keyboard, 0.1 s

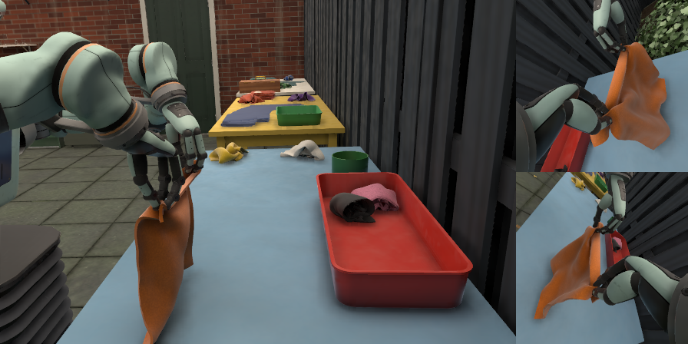R -145 197 534, 0 100 0, 56 0 83, 0, tips 13 35 103, 17 46 105, 3 45 104. L -135 197 707, 0 100 0, -71 0 71, 2, tips 13 -34 103, 17 -48 105, 3 -49 104. Base. Camera 425, -1 29 96, 100 4 0

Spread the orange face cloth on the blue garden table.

R> a3 r8 w11 L> a3 r8 w11 x2
